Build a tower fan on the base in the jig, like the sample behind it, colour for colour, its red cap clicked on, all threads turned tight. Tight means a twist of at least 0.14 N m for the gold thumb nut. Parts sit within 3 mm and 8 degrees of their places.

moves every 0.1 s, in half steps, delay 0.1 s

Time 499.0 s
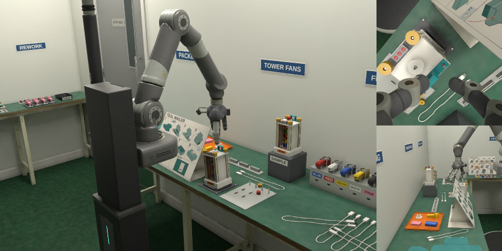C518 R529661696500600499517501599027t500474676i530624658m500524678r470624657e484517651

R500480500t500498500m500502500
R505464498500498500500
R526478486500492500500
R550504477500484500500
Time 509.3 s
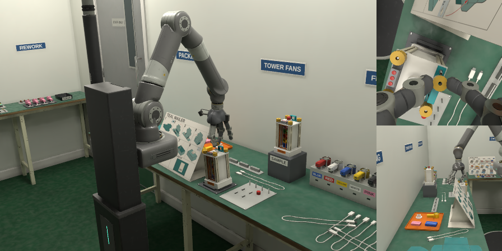C518 R529665697497600503554499584016t500480675i530600675m500520678r470599675e486518653

hold
R500502500
hold
hold
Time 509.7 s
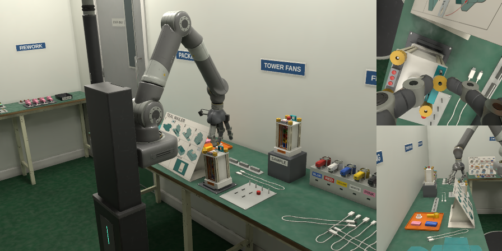C518 R528666697497600503554499584016t500480675i530600675m500520678r470599675e486518653

hold
R500498500503500503500
R503498499506500506500
R503500497511500512500
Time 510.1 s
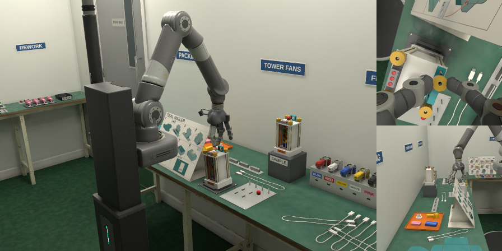C518 R528665697496600505554498584016t500480675i530600675m500520678r470599675e487518653

R504500495516500516500
R504500495519500519500
R504500495519500519500
R503500497516500516500
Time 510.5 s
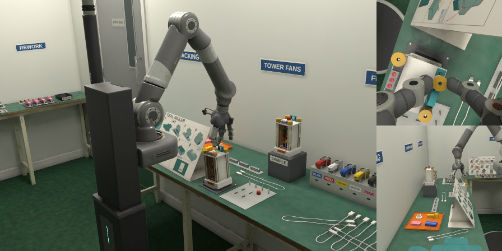C518 R529665696483597516554495584016t500480675i530600675m500520678r470599675e494519647

R503500499513500513500
R503504499510500508500
R501508498505502504500
hold
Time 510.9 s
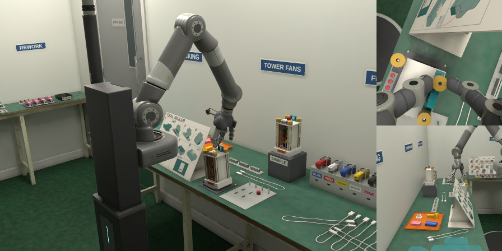C518 R529666696476594524554493584016t500480675i530600675m500520678r470599675e500521642

hold
hold
hold
R500502500
R501506498
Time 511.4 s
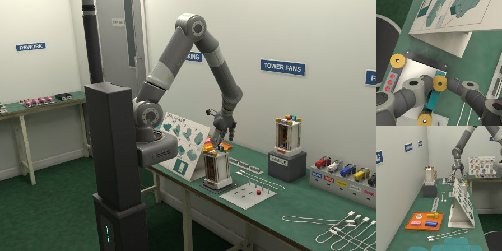C518 R529666696476594524555493583016t500480675i530600675m500520678r470599675e501522642

R501508498
R500508500
R500510500
R500510500
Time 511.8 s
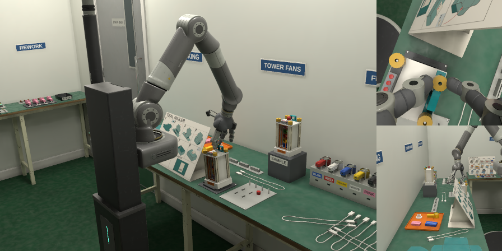C518 R529668696476594524555493583016t500480675i530600675m500520678r470599675e502522642

R500510500
R500500500
hold
hold
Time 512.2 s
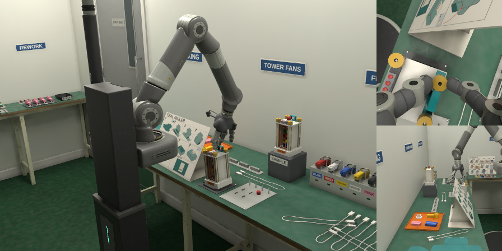C518 R529668696476594524555492583016t500480675i530600675m500519678r470599675e502523642

hold
hold
hold
R498496499
R498490499
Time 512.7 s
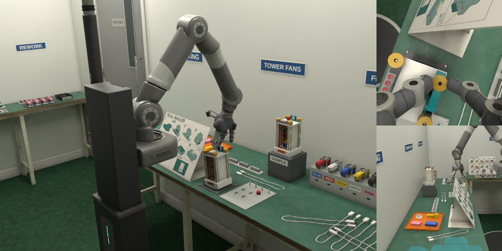C518 R529668696476594524555493583016t500480675i530600675m500519678r470599675e502523642

R500488500
R500490500
R502494501
hold
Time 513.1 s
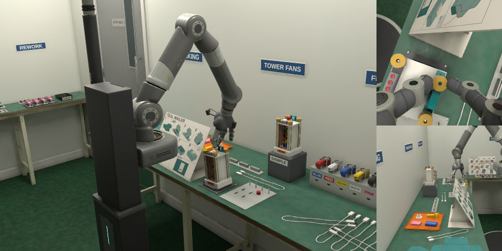C518 R529666696476594524555493583016t500480675i530600675m500519678r470599675e501522641

hold
hold
R500502500
R498504499
R498508499
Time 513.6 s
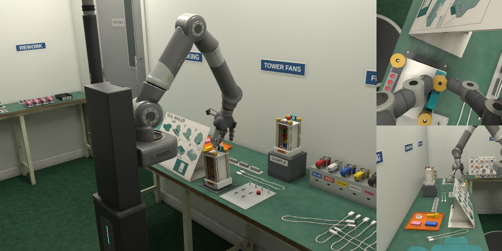C518 R529666696476594524555493583016t500480675i530600675m500519678r470599675e501522641

R500510500
R500510500
R500508500
R500508500
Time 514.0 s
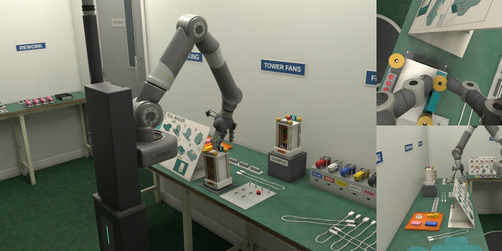C518 R529668696476594524555493583016t500480675i530600675m500519678r470599675e502523642

R500510500
R500500500
hold
hold
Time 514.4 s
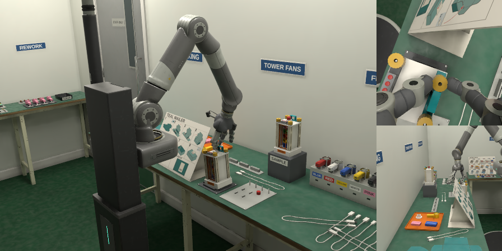C518 R529669696476594525555492583016t500480675i530600675m500519678r470599675e502523642

hold
hold
hold
R500496500
R500490500
